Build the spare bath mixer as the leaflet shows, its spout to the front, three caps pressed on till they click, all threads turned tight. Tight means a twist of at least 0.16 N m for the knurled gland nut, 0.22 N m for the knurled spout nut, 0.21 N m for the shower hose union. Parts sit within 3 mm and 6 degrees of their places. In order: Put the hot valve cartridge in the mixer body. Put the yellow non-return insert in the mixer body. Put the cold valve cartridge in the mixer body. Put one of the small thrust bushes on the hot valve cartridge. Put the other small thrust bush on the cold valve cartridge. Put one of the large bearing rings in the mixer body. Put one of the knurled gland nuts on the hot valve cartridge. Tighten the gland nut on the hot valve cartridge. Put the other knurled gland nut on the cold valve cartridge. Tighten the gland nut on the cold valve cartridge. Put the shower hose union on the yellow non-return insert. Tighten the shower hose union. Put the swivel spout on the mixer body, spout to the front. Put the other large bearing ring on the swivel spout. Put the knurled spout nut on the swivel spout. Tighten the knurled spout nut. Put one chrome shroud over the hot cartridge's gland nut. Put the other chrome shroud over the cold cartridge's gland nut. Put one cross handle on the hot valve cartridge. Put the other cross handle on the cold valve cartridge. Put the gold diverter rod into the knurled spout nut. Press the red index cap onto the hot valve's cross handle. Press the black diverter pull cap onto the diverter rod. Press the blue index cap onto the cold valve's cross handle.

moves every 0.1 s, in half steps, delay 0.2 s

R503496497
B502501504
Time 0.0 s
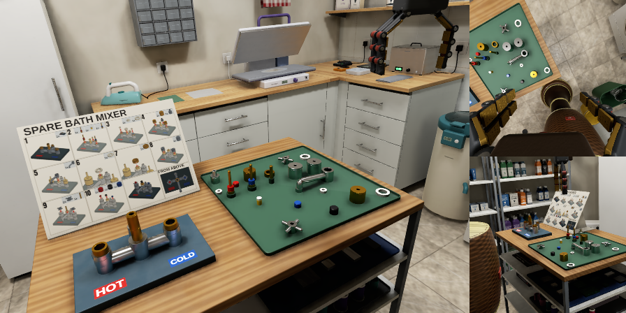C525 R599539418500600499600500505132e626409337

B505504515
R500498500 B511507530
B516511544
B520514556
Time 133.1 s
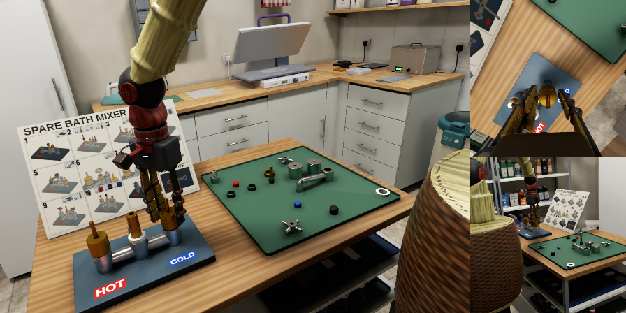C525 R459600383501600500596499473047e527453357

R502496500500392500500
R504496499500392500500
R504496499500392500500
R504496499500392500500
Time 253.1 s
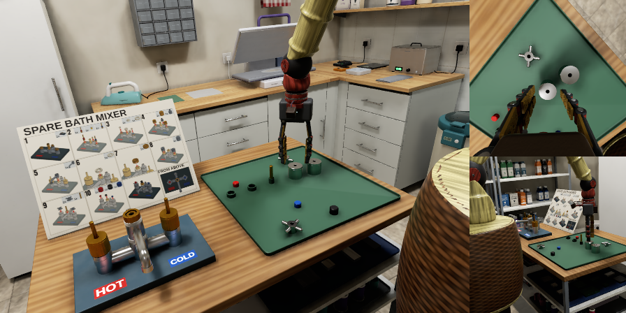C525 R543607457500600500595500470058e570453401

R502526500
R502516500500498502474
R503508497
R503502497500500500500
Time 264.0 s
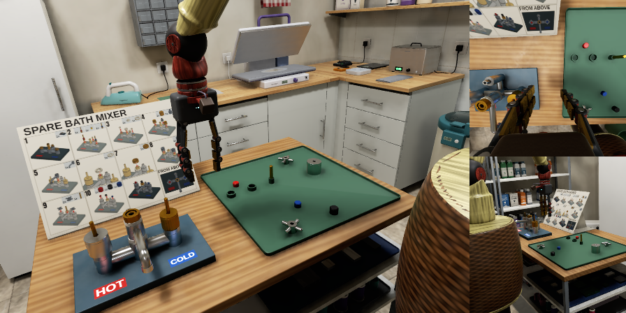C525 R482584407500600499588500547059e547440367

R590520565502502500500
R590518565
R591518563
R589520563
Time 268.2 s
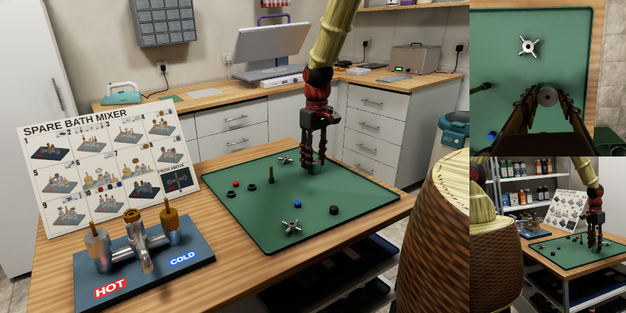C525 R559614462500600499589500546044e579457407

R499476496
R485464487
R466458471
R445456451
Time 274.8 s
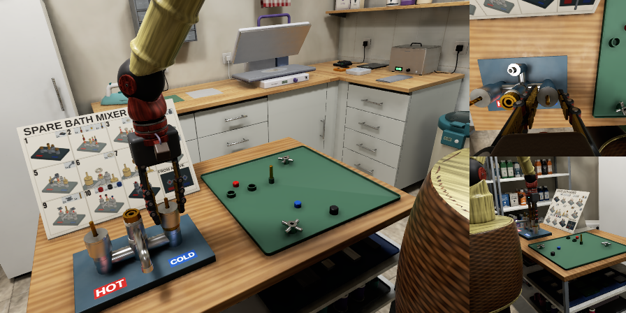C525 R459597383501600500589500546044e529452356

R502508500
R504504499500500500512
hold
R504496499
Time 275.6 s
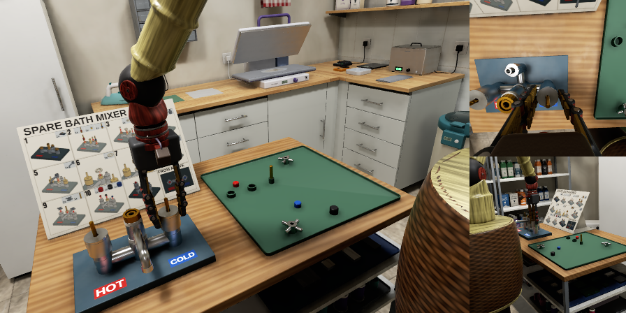C525 R459599383501600500589499546055e528453357

hold
R504480499
R504460499
R506432501
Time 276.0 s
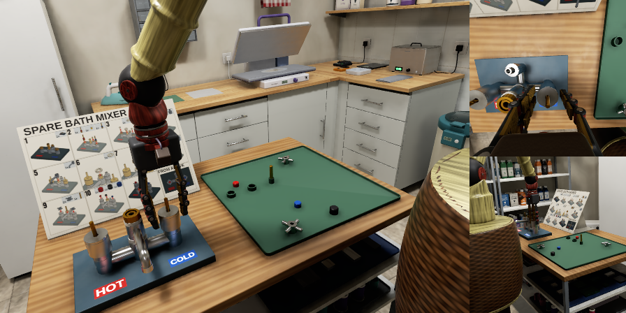C525 R459598383501600500589499546056e528453357

R516418500500502500497
R536424504500506500500
R561448506500510498500
R585478511500514498500
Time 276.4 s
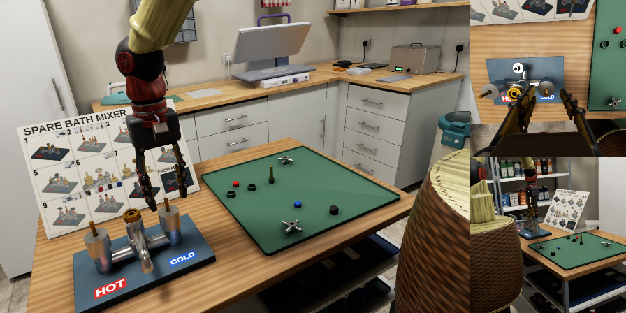C525 R462583383500600500589500545056e536443355

R602500513500518500500
R610520513500518500500
R608528513500518500500
R606534512500518498500
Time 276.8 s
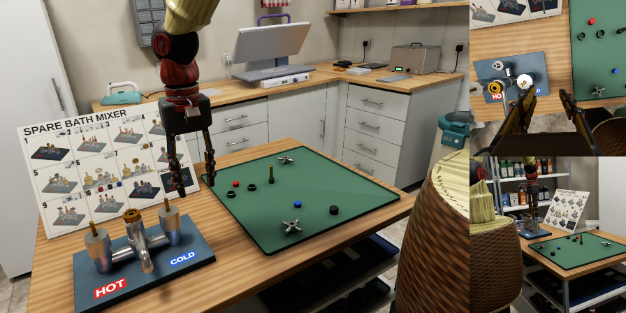C525 R481583385500600500594500534053e547435355

R606536512500518498500
R608536511500518498500
R608536511500518500500
R604540512502518500500
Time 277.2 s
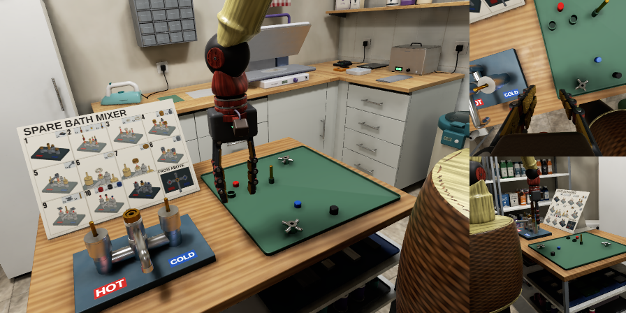C525 R503591388500600499598500521053e554434358

R599544511502518500500
R584546509500516500500
R565546507500512500500
R540538505
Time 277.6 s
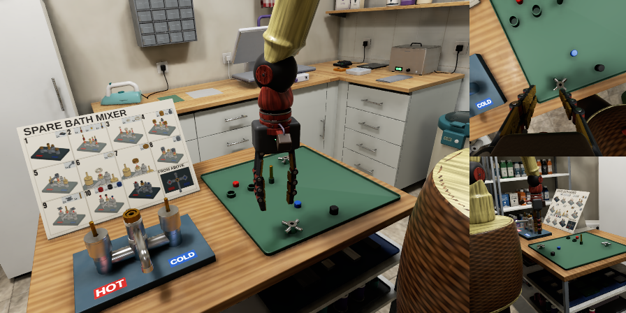C525 R523600390499600499600501509053e559436364

R521528501501502498500
R508512500
R504502499
hold
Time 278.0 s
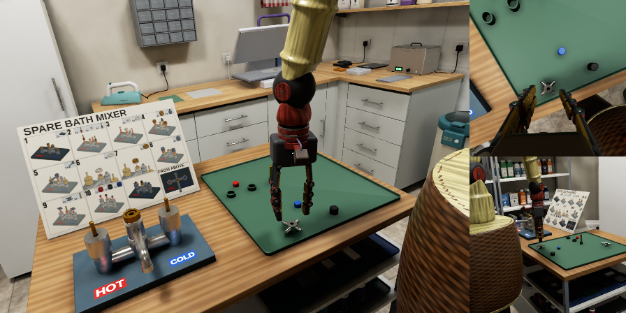C525 R528607390500600499600500506053e558440367

hold
R502508500500498500500
R500522500
R500536500500498500500
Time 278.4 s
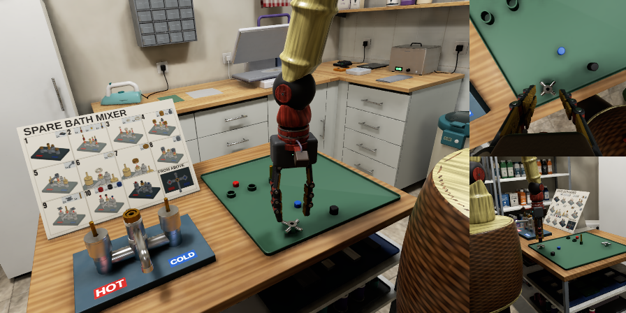C525 R528608390500600500600500506053e557440367

R502540500
R504532499
R504520499500500500471
R502510500
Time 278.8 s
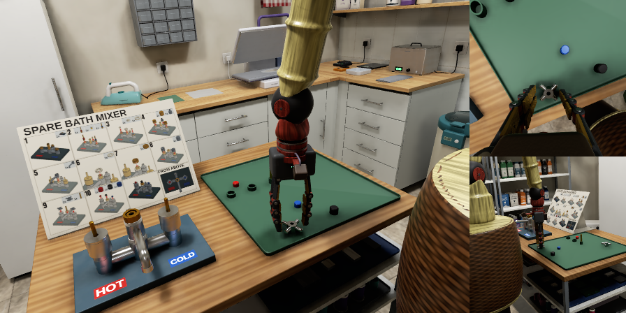C525 R528616390500600499600500507053e553447371

hold
hold
hold
hold
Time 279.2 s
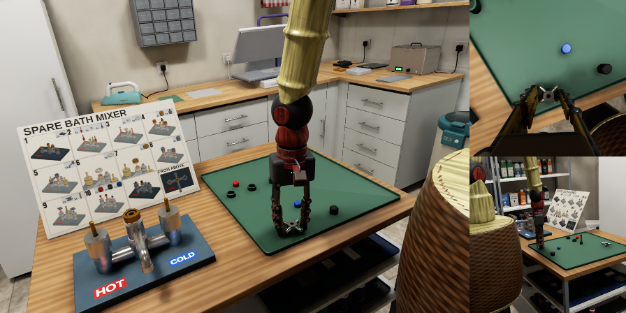C525 R528618390501600499600499507039e552448371

hold
hold
hold
R504486499
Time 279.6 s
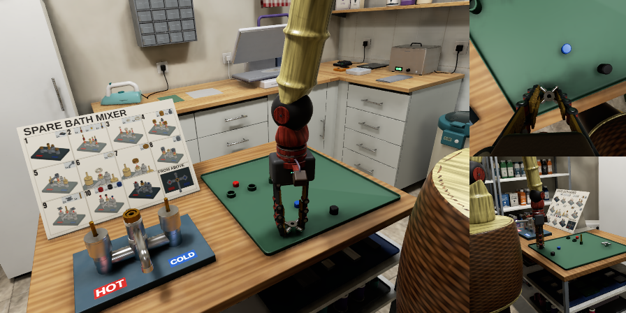C525 R528618390501600499600500507036e552448371

R500470498500498500500
R480452494502492500500
R458444487500484500500
R433442479500478500500
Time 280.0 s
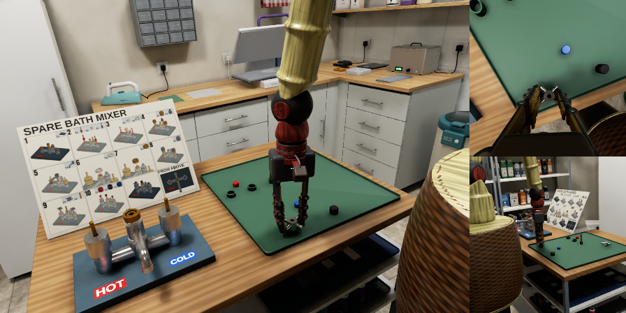C525 R527613390500600500600500510036e554444369

R416446475498472500500
R408450475498468500500
R406454475498468500500
R405456473498468500500
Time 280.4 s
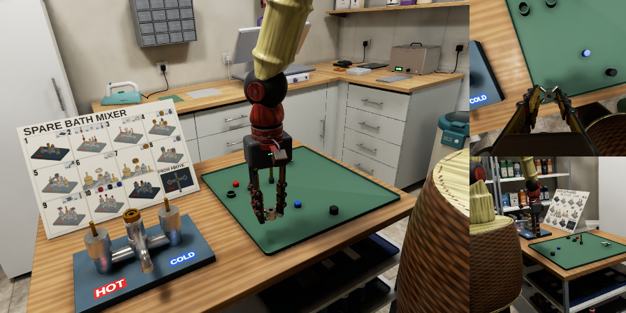C525 R510602386501600500596499528036e551439361

R405456473499466502500
R405456473500466502500
R405458473500468502500
R405458471498468500500
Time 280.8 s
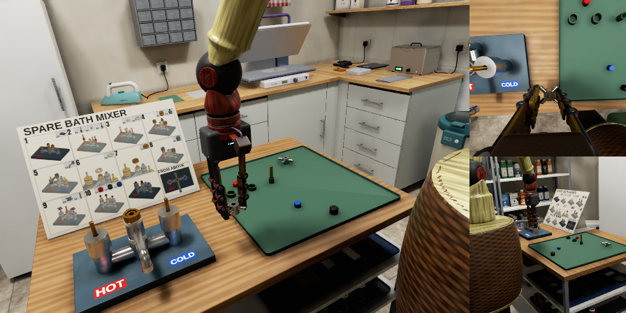C525 R489593381501600500586499550036e545438355

R405458473498466500500
R405456473499466502500
R405456473500468502500
R405456473500468502500
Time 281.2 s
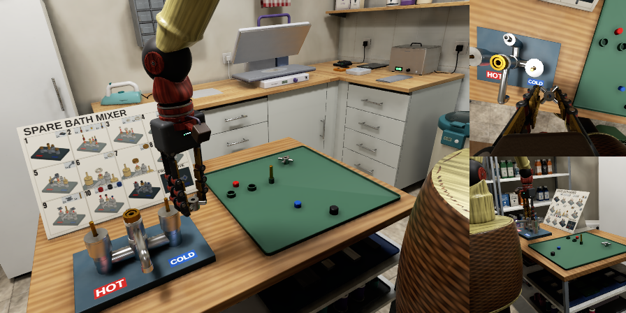C525 R469585375501600500572499570036e538440351

R405458473500468502500
R405460473499468502500
R405464473499468502500
R405474473499466502500
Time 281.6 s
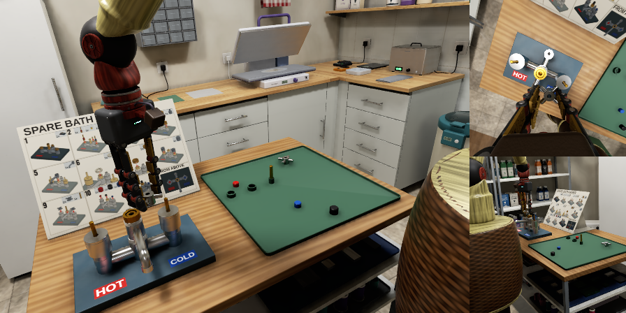C525 R448577370501600500554499584036e530445348

R410486474500468502500
R429510480500476502500
R451528485500484502500
R478532493500490502500
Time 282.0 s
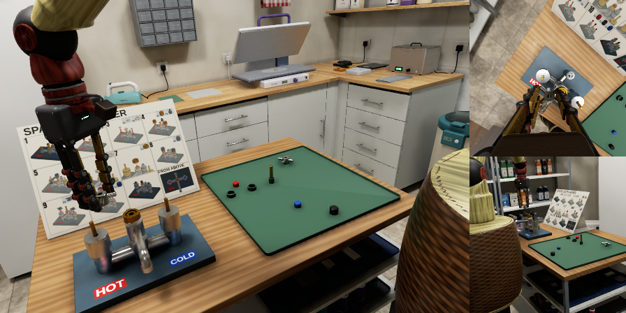C525 R429575365502600500534500594036e519455346

R493524498
R502510500
R506500499
R504496499
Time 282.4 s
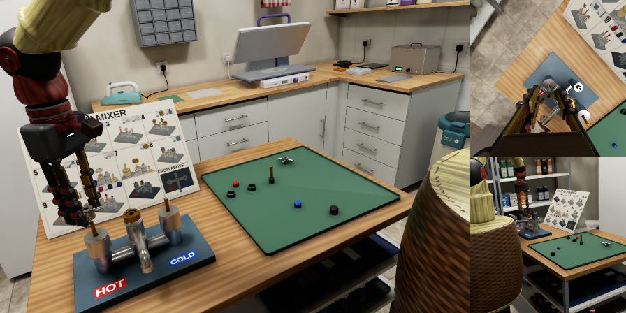C525 R425582365501600500530500596036e516460345

hold
hold
hold
hold
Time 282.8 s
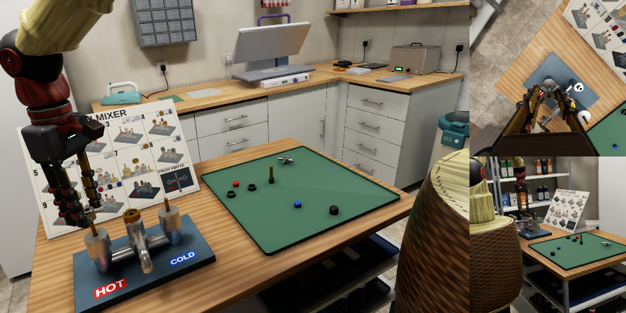C525 R425582365501600500530500595036e516460345

R504496501
R502498501
R502500501
R502502501
R502502500
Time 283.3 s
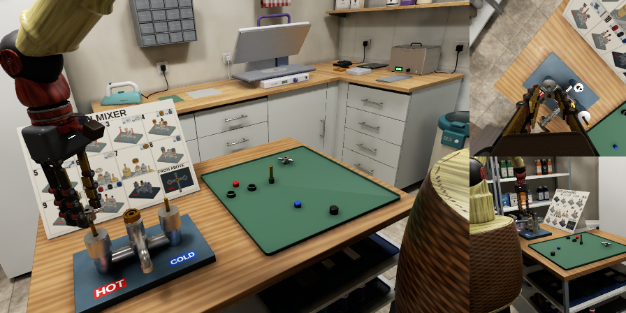C525 R425582365501600500530500595036e516461346

R504502499499500502500
R504502499
hold
R504500499
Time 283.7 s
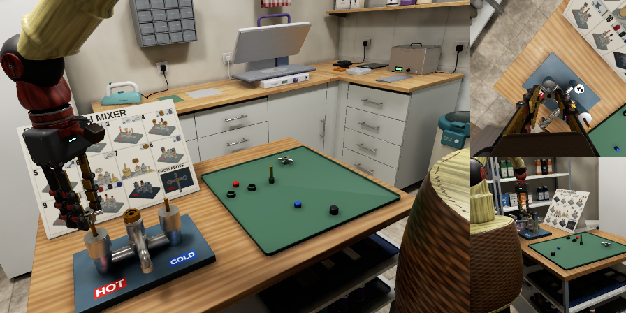C525 R425584365500600499530501595036e516461346

R502502500
R504506499
R504506499
R504506499
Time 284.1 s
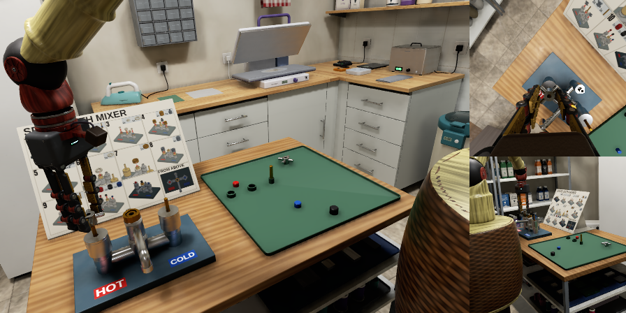C525 R425585365500600499530501595036e515462346

R504506499
R502504500
R502504500
R504506499
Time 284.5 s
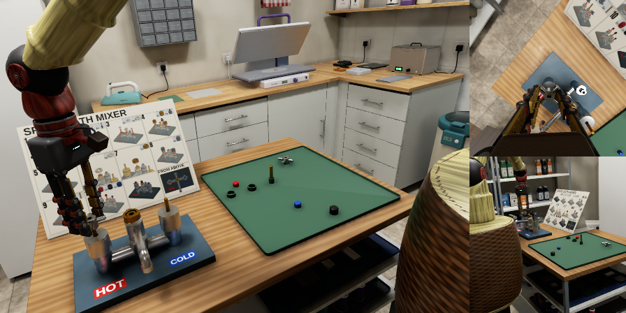C525 R425588365500600499530501595036e514463346

R504506499
R504506499
R504506499
R504508499
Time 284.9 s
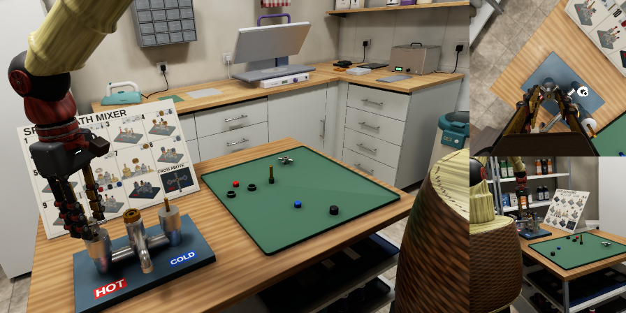C525 R425590365500600499530501595036e514464346

R504506499
R504506499
R504502499500500500516
hold
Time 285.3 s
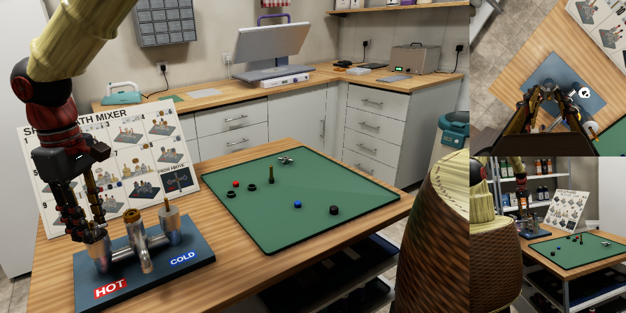C525 R425592365500600499530501595036e513466346

R504496499
hold
hold
hold
